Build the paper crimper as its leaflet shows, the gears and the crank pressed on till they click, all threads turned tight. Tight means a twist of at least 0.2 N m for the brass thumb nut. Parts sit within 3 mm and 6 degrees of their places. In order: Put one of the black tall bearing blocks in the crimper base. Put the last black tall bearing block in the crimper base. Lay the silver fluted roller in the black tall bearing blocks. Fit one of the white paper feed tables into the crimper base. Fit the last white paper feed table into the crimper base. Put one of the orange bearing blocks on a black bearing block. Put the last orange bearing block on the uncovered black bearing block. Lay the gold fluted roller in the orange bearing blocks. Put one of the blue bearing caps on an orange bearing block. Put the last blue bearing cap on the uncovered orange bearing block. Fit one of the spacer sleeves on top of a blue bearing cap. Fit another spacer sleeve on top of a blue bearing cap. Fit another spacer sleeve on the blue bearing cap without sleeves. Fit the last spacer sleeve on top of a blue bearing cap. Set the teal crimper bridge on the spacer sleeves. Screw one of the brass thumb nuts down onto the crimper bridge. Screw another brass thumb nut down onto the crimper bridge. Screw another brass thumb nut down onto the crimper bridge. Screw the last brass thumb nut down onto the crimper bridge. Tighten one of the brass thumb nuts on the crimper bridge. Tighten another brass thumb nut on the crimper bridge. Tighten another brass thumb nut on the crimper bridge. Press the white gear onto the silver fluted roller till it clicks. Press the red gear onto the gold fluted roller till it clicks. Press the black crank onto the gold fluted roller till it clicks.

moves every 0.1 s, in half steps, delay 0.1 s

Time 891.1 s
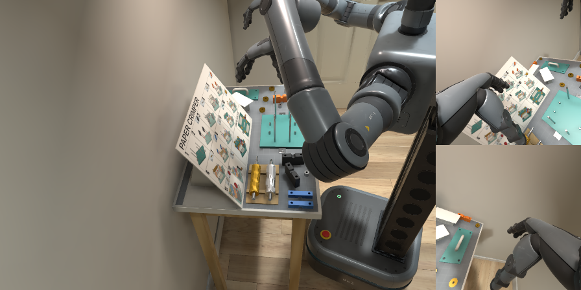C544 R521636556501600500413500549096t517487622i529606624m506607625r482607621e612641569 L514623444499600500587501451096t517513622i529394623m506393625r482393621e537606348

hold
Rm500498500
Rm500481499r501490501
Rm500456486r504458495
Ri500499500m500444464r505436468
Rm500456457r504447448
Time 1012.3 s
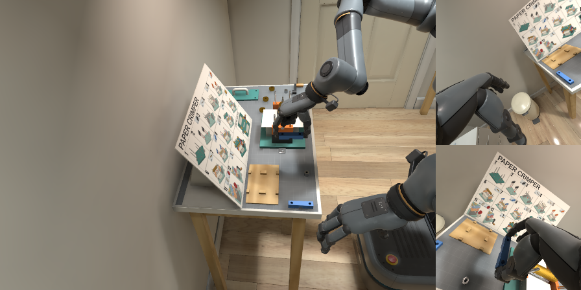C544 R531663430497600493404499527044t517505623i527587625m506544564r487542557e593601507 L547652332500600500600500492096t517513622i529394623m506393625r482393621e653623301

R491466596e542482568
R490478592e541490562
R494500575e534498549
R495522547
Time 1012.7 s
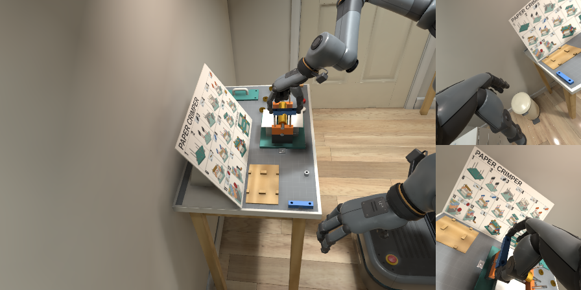C544 R529658452497600493404499527045t517505623i527587625m506545563r486543556e604597525 L547652333500600499600500491096t517513622i529394623m506393625r482393621e653623301

R496526523
R499514506
hold
hold
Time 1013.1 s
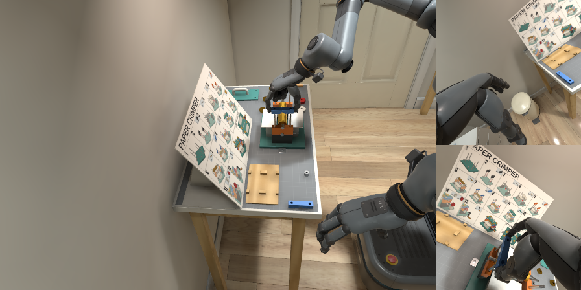C544 R529661455497600493404499527045t517505623i527587625m506545563r486543556e605599527 L547652332500600499600500492096t517513622i529394623m506393625r482393621e653623301

hold
R500506500500502500500
R500512498500504500500
R500514498
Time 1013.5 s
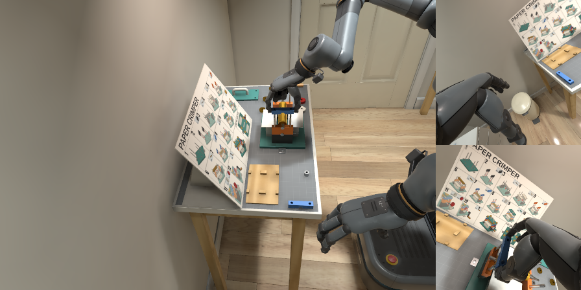C544 R529662455497600493404499528045t517505623i527587625m506545563r486543556e605599527 L547652333500600499600500492096t517513622i529394623m506393625r482393621e653623301

R500512500
R500508500
hold
hold
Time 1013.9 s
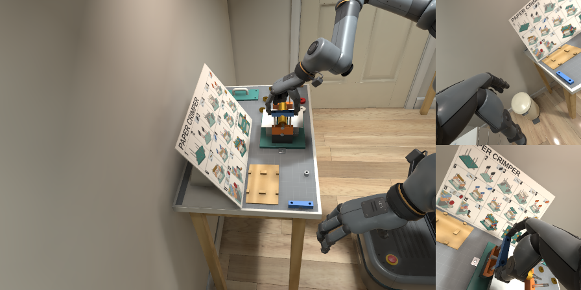C544 R529664455497600493404499528045t517505623i527587625m506545563r486543556e604600527 L547652333500600499600500492096t517513622i529394623m506393625r482393621e653623301

hold
R502520500
R502542500
R500550500
R498550502
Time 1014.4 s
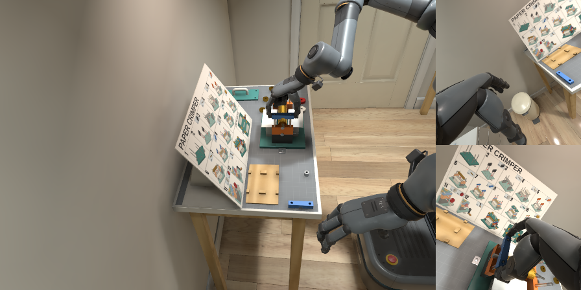C544 R529668454497600493404499528045t517505623i527587625m506545563r486543556e603602526 L548652332500600499600500492096t517513622i529394623m506393625r482393621e653623301

R498534500
R502520500e498504498
R502508500
hold
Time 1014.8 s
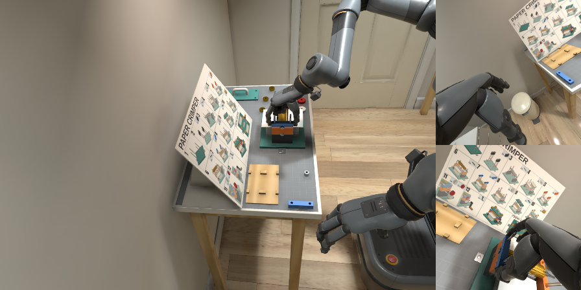C544 R529676455497600493404499528045t517505623i527587625m506545563r486543556e602606526 L547652333500600499600500492096t517513622i529394623m506393625r482393621e653623301

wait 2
Rt501507500i499493500
Rt500501500i500499500
Rt500499500i500501500
Rt500498500i500502500
Rt500498500i500502500
Rt500497500i500503500
Rt500496500i500504500m500499504r500498504
Rt500498500m500500506r500499505
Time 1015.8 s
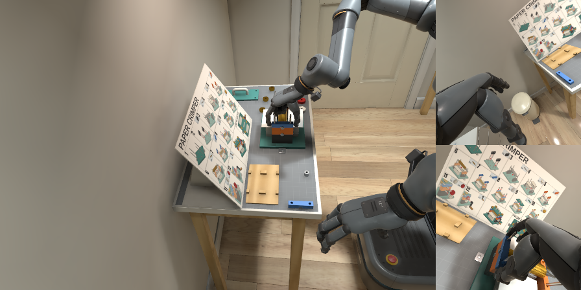C544 R529676454497600493404499528049t516502623i528590625m506545563r486543556e602606526 L547652333500600499600500492096t517513622i529394623m506393625r482393621e653623301

Rm500500506r500499505
Rm500500506r500499506
R500488500m500500505
R500464500m500499504r500499504
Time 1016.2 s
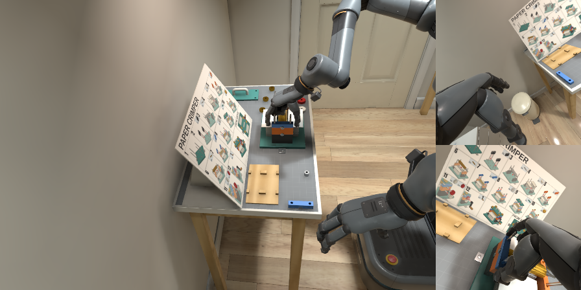C544 R529676454497600493404499528052t516500623i528593625m506544571r487541563e602605526 L547652333500600499600500492096t517513622i529394623m506393625r482393621e653623301

R501452488r500499503
R502458466m500500502
R503476437m500500501e475486457
R502500411e460496432
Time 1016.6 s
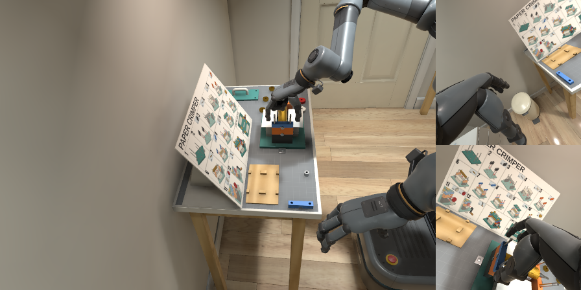C544 R529667450497600493404499528052t516500623i528593625m506544575r487540567e600602522 L548652333500600499600500492096t517513622i529394623m506393625r482393621e653623301

R505520399e455512421
R507530397500498500500e459520418
R507536399e464524415
R507540401e470526413
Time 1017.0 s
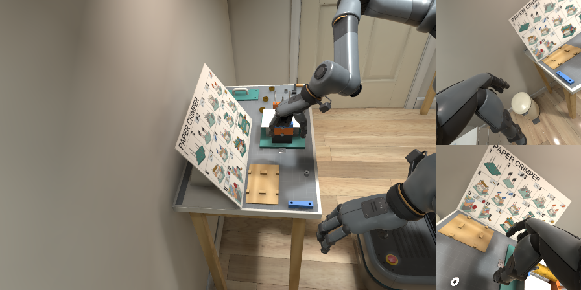C544 R530671431498600494404500528052t516500623i528593625m506544575r487540567e593604509 L547652332500600499600500492096t517513622i529394623m506393625r482393621e653623301

R507542401e476530410
R505542401e482536409
R505544403e490538409
R507546403e498538408
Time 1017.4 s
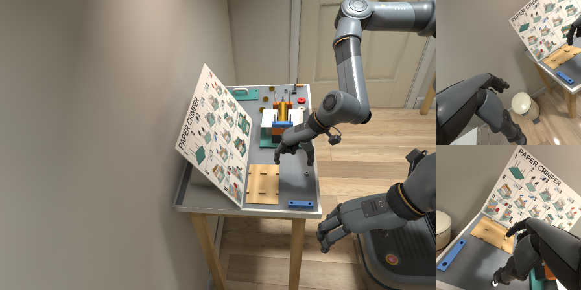C544 R531680409498600494404500528052t516500623i528593625m506544575r487540567e588610489 L547652332500600499600500492096t517513622i529394623m506393625r482393621e653623301

R506544411e504536413
R505536423e509530422
R504528449e508522445
R500510478
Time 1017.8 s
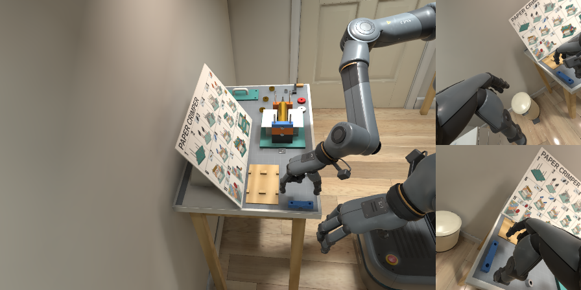C544 R532689390498600494404500528052t516500623i528593625m506544575r487540567e588618469 L547652332500600499600500492096t517513622i529394623m506393625r482393621e653623301

hold
hold
R500500502
R500500500500498500500
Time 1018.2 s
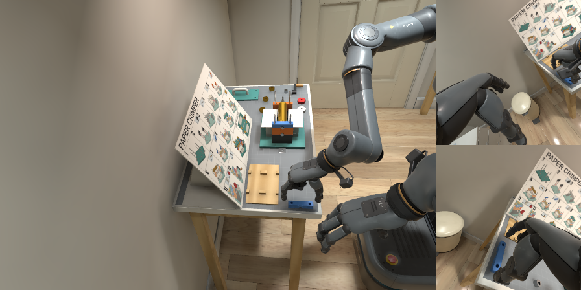C544 R532691387497600493404499528052t516500623i528593625m506544575r487540567e589619466 L547652333500600499600500492096t517513622i529394623m506393625r482393621e653623301

R500502500
R500514500
R502528500
R502532500
